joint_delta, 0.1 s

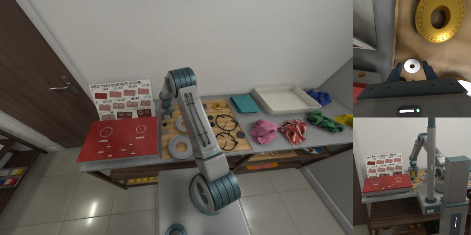R joints -17 53 0 90 1 37 0, 605 165 20, 0 1 -100, 28 -96 -1, 57. Torso joints 552. Base. Camera -1 144 758, 63 -6 -78, -9 -100 0

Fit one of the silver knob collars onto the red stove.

R500499500500500501500460 B500500500
